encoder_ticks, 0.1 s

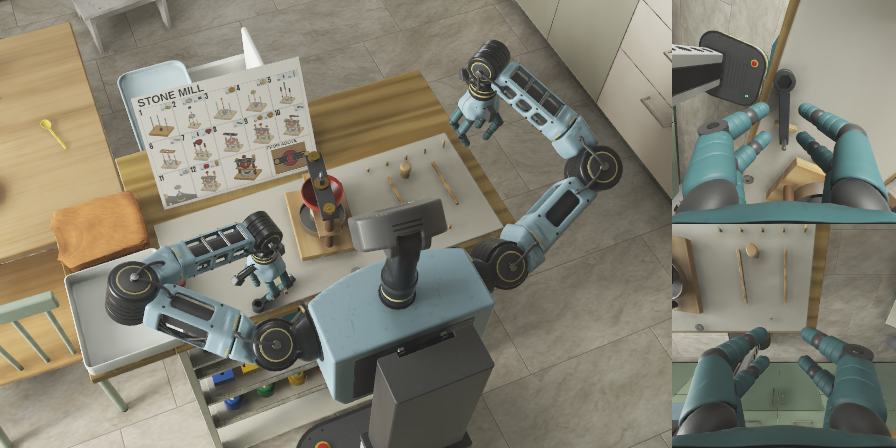R joints 131 71 -102 102 -71 113 -57, 409 -357 298, 0 0 -100, 1 -100 0, 34, tips 18 -25 131, 19 25 131, -19 24 131, -19 -25 131. L joints 117 56 -122 137 -87 73 97, 329 171 80, 0 0 -100, 94 35 0, 30, tips 18 23 131, 19 -23 131, -19 -23 131, -19 22 131. Torso joints 715. Base. Camera -532 362 1649, 51 -21 -83, -37 -93 1
3534,2860,884,3214,1238,3330,1398,34,18,-25,131,19,25,131,-19,24,131,-19,-25,131,3382,2682,655,3610,1063,2874,3152,30,18,23,131,19,-23,131,-19,-23,131,-19,22,131,715,0,0,2048

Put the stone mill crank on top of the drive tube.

3534,2859,884,3214,1238,3330,1398,34,19,-26,131,19,25,131,-19,24,131,-19,-25,131,3378,2679,653,3609,1059,2871,3153,30,18,23,131,19,-23,131,-19,-23,131,-19,23,131,715,0,0,2048
